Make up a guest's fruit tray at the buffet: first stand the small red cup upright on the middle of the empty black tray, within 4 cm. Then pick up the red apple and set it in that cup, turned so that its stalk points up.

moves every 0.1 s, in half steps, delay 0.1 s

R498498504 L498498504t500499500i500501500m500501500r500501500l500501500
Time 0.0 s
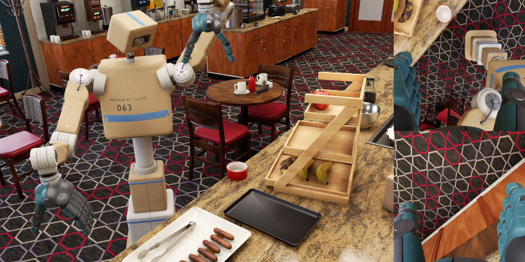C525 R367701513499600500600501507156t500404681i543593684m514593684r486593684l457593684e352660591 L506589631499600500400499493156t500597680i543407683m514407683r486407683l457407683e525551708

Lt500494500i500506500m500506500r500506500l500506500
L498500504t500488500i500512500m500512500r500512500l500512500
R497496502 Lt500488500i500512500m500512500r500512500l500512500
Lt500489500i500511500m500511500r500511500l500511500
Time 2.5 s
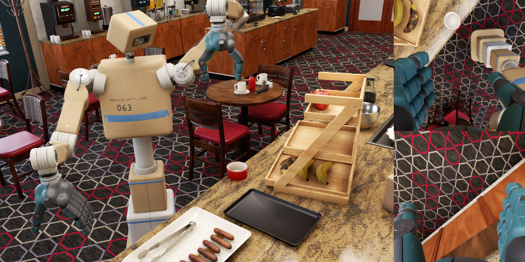C525 R367701512499600500600501507156t500404681i543593684m514593684r486593684l457593684e352660590 L520608618501600504400501499105t500568680i543436683m514436683r486436683l457436683e540560696

L544600456499510496500
L541606458498510497500
L535612463496510498500
L530618466493510497500e547590463
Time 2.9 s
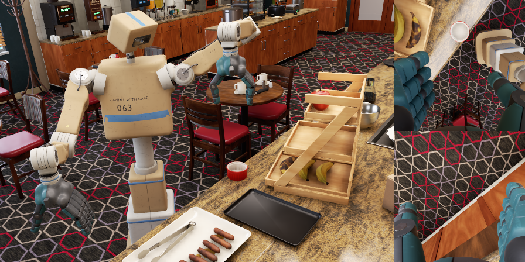C525 R367701512499600500600501507156t500404681i543593684m514593684r486593684l457593684e352660591 L530631607503600504400502506105t500568680i543436683m514436683r486436683l457436683e552574686

L523620471492510499500e547604469
L515618477490508500500e535600477
L508612484490508500500
L501604487490508503500
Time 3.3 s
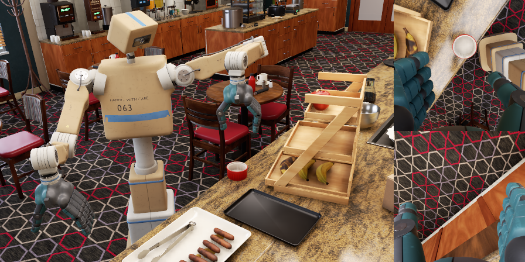C525 R367701513499600500600501507156t500404681i543593684m514593684r486593684l457593684e352661591 L535662599502600498401502514105t500568681i543436683m514436683r486436683l457436683e562598679

L496596491490506503500
L494588495488504501500
L490576497488502501500
L488562501491502501500
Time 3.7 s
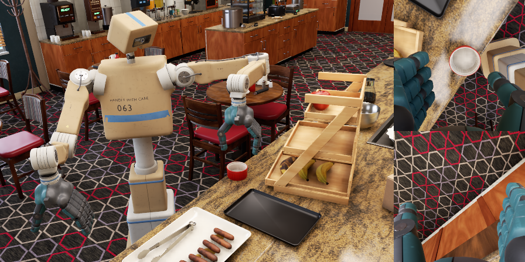C525 R367701513499600500600501507156t500404681i543593684m514593684r486593684l457593684e352661591 L534682596499600491402501517105t500568681i543436683m514436683r486436683l457436683e565616679

L490550503494502502500
L491538501494502502500
L492526503
L494514505496500501500
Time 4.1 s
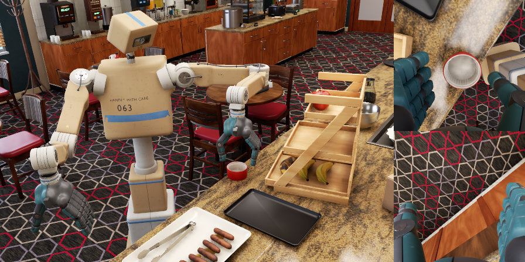C525 R367701513499600500600501507156t500404681i543593684m514593684r486593684l457593684e352661591 L532692595497599488402500519105t500568681i543436683m514436683r486436683l457436683e565628680

hold
hold
hold
hold
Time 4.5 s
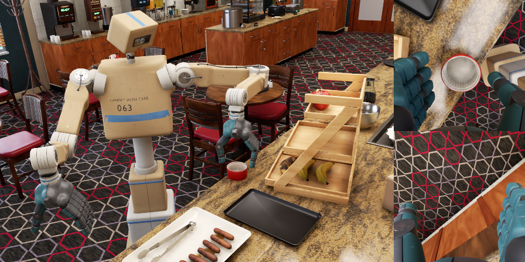C525 R367701513499600500600501507156t500404681i543593684m514593684r486593684l457593684e352661591 L531693595497599486402500519105t500568681i543436683m514436683r486436683l457436683e565628681

hold
hold
L500494507
L501492509
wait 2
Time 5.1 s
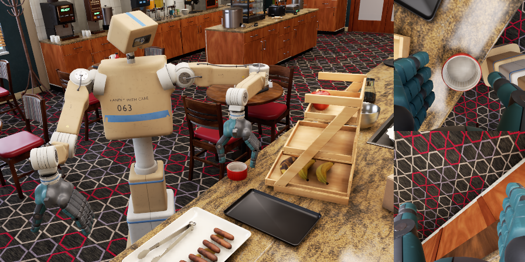C525 R367701513499600500600501507156t500404681i543593684m514593684r486593684l457593684e352661591 L532693595497599486402500519105t500568681i543436683m514436683r486436683l457436683e565625681

hold
L499500506
L499506506
L497514507
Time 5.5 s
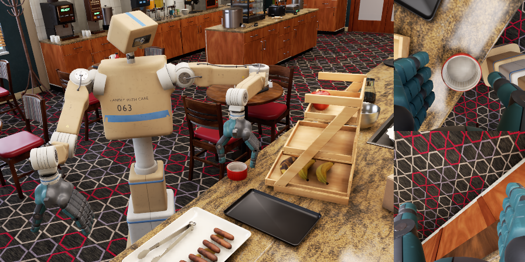C525 R367701513499600500600501507156t500404681i543593684m514593684r486593684l457593684e352661591 L532693595497599486402500519105t500568681i543436683m514436683r486436683l457436683e565626681

L499522508
L497528510
L496530508
L495526506
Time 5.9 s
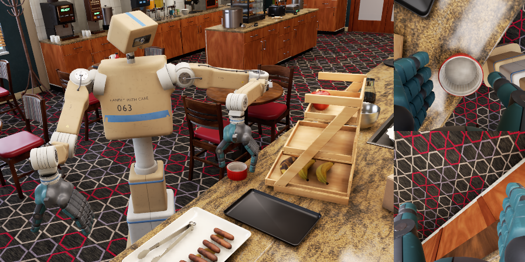C525 R367701513499600500600501507156t500404681i543593684m514593684r486593684l457593684e352661591 L531701596497599486402500519105t500568681i543436683m514436683r486436683l457436683e563637682

L497518507t500498499i500504500m500504500r500504500l500504500
L499510506t500492499i500509500m500509500r500509500l500509500
L500504503t500488500i500513500m500513500r500513500l500513500
Lt500487500i500513500m500513500r500513500l500513500
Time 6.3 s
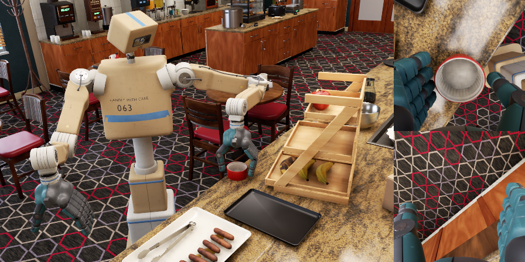C525 R367701513499600500600501507156t500404681i543593684m514593684r486593684l457593684e352661591 L531704597497599486402500519097t500564680i543441683m514441683r486441683l457441683e562642683

Lt500487500i500505500m500505500r500505500l500505500
Lt500495500i500505500m500505500r500505500l500505500
Lt500498500i500501500m500501500r500501500l500501500
L499494506t500494500i500503500m500504500r500504500l500503500
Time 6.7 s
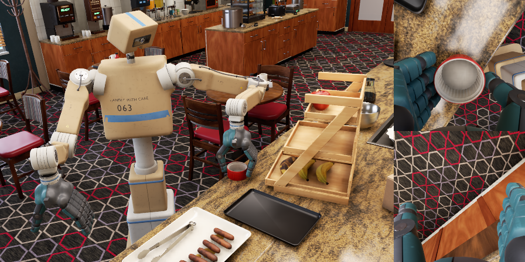C525 R367701512499600500600501507156t500404681i543593684m514593684r486593684l457593684e352661591 L531705596497599486402500519082t500557680i543449683m514449683r486449683l457449683e562643683

Lt500488499i500505500m500505500r500505500l500505500
Lt500487499i500506500m500506500r500506500
L500488503t500486499i500506500m500507500r500507500l500506500
L500478500l500506500
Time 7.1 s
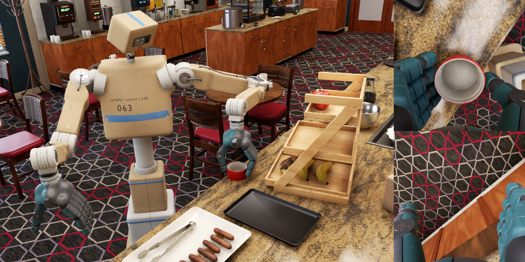C525 R367701513499600500600501507156t500404681i543593684m514593684r486593684l457593684e352661591 L531704597497599486402500519080t500556680i543450683m514450683r486450683l457450683e562642683

L500470490500498500500
L501464474500494500500i500506499
L504464450500492500500
L506468429499490498500
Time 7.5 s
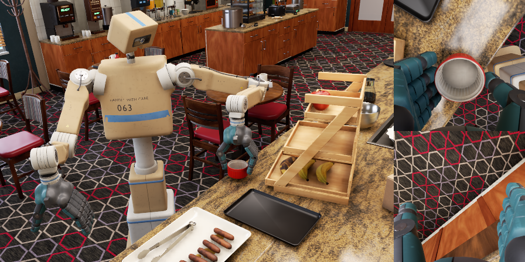C525 R367701513499600500600501507156t500404681i543593684m514593684r486593684l457593684e352661591 L532699592498599486401500516080t500556680i543450684m514450684r486450684l457450684e562643679

L504478410499488498500
L503484402500488500500
L501488396500486500500
L501488396499482498500
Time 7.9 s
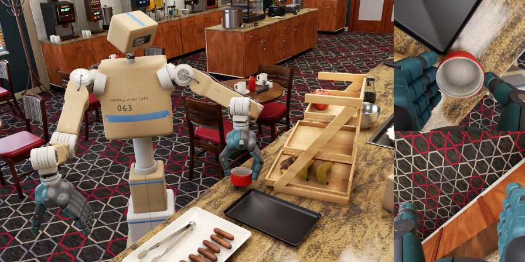C525 R367701512499600500600501507156t500404681i543593684m514593684r486593684l457593684e352661591 L534695571498599487400499507080t500556680i543450684m514450684r486450684l457450684e552661657

L508490398498476497500
L520492402498470497500
R499496506 L536494407499466498500
L547494412496464498500
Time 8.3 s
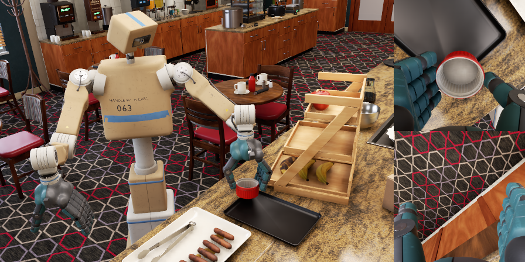C525 R367701512499600500600501507156t500404681i543593684m514593684r486593684l457593684e352661591 L539695545501599488401499484080t500556680i543450684m514450684r486450684l457450684e535663629

L555496419496464498500
L558496426496466498500
L551494441496472495500
L539492455496480495500
